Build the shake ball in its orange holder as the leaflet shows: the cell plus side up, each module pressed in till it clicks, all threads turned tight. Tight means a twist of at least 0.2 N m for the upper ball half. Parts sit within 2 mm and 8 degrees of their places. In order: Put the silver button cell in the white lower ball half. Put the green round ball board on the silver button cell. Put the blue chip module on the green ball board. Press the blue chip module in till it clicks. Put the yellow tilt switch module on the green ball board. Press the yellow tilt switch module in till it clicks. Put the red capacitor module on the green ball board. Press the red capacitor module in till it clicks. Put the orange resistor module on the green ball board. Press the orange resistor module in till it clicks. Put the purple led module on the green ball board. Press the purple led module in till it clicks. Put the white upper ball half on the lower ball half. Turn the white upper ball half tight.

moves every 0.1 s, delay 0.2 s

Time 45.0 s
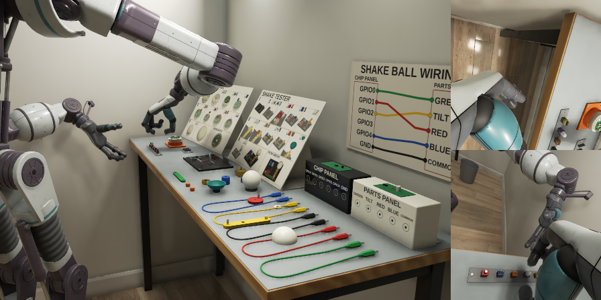C513 R429592688501600500400501492021t524529633i525587635m509555593e495514593 L385599699594511467502403474119t522514652i530370654m506370654e269576615

R493521490500485501500
R497521495499493500500
R499517499
R500510500
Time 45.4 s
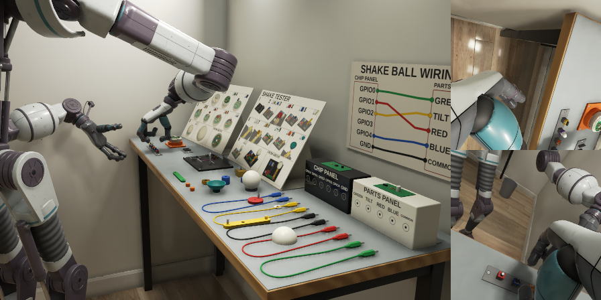C513 R426599684499600500404500473021t524529633i525587635m509555593e492519596 L386599699594511467502403474119t522514652i530370654m506370654e269576615

R500505500
R500502500
hold
hold
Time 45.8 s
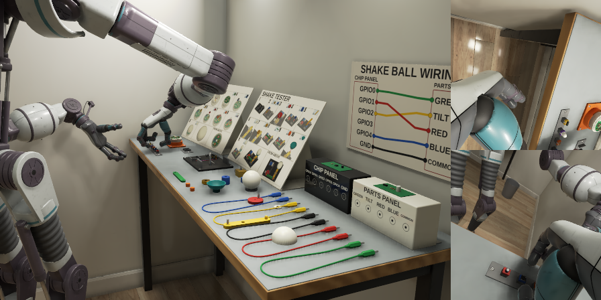C513 R427602684500600500404500473021t524529633i525587635m509555593e491520596 L385598699594511467502403474119t522514652i530370654m506370654e269576615

hold
R500502500t500503500i500496500
R500503500t500505500i500495500
R500503500i500495500
R500502500501500499500i500495500
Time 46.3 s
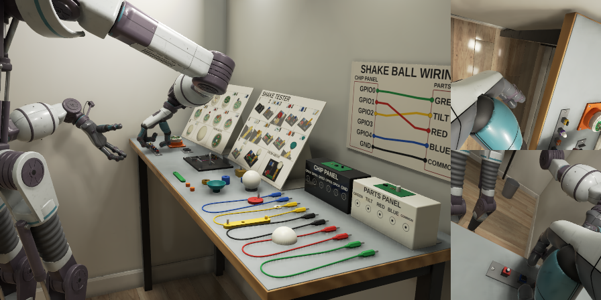C513 R426603684500600499404500473016t524533633i526583635m509555593e491520596 L385599699594511467502403474119t522514652i530370654m506370654e269576615

R499502500i500495500
R499502500t500502500i501495500
R500502500t500503500i500495500
Rt500503500i500495500
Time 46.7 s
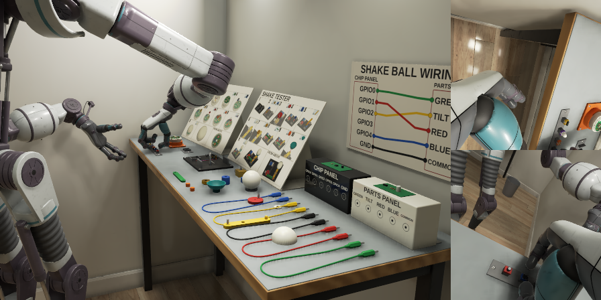C513 R426604684501600500404501473010t524535633i526577635m509555593e490521596 L385599699594511467502403474119t522514652i530370654m506370654e269576615

Rt500503500i501495500
Rt500503500i501495500
Rt500504500i501495500
Rt500504500i500495500
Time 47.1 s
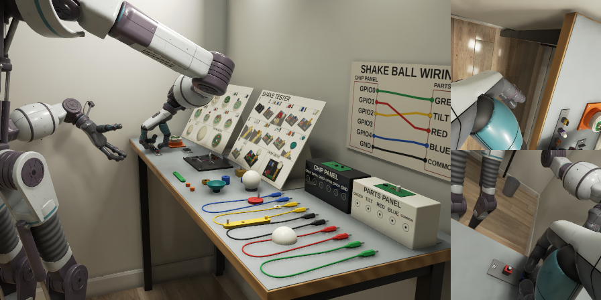C513 R426604684501600500404501473003t524539633i527571636m509555593e490521596 L386598699594511467502403474119t522514652i530370654m506370654e269576615

Rt500504500i500495500
Rt500504500
Rt500505500i500500499
Rt500501499i500498498
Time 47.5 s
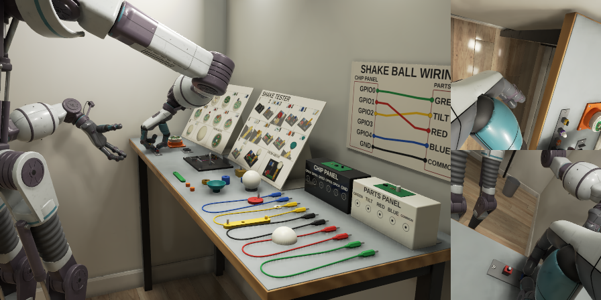C513 R426604684501600500404501473000t524543634i527567636m509555593e490521596 L385598699594511467502403474119t522514652i530370654m506370654e269576615

Rt501503498i501495497m500500497
Ri501493497m500499496
Ri501494497m500500496
Rm500500496
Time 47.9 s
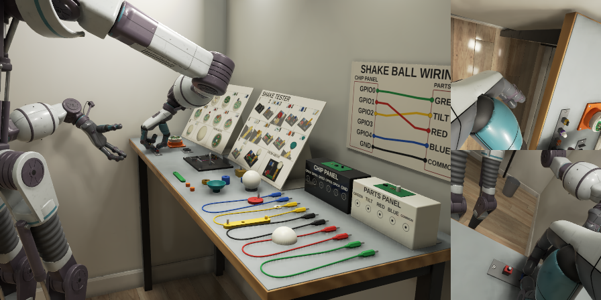C513 R426604684501600500404501473000t524543633i527567636m509555590e490521596 L385599699594511467502403474119t522514652i530370654m506370654e269576615

R500498500m500500496
R500492500m500500496
R501485502500502500500
R503479506500507500500t501505498m500500496e507489497
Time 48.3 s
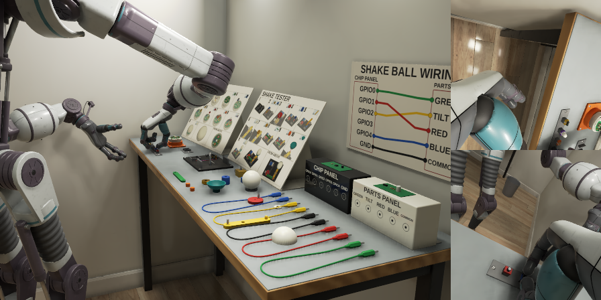C513 R426603684501600500404501473000t524542633i527567636m509554585e491520596 L386599699594511467502403474119t522514652i530370654m506370654e269576615

R505476510499514501500e509488495
R509478517499522501500m500500496e510490491
R512484522500529500500e509493488
R514489526501534500500m500501498e509494487
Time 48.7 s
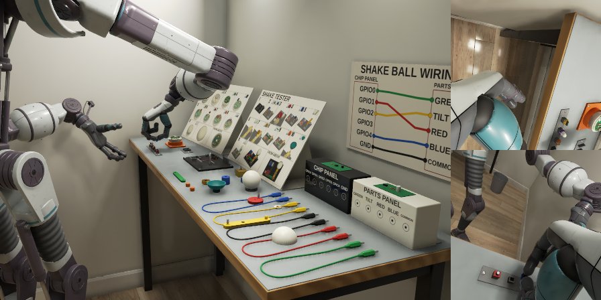C513 R429593690501600499400501499000t524542633i527567636m509555580e494516594 L385599699594511467502403474119t522514652i530370654m506370654e269576615

R514494528501535501500
R513500527501536501500
R514500528501536500500
R514500527501536500500
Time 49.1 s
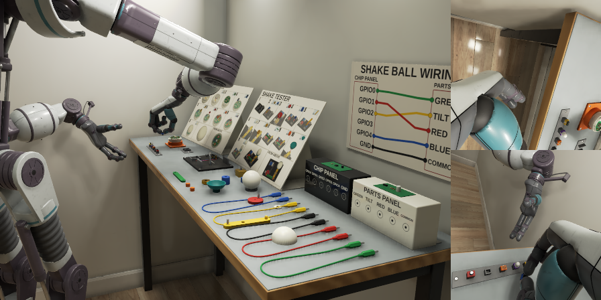C513 R435590702500600498414501551000t524542633i527567636m509556579e497514590 L386599699594511467502403474119t522514652i530370654m506370654e269576614

R513500527501535500500
R512500525502533499500
R510501523502530499500e499501502
R508503519502525499500
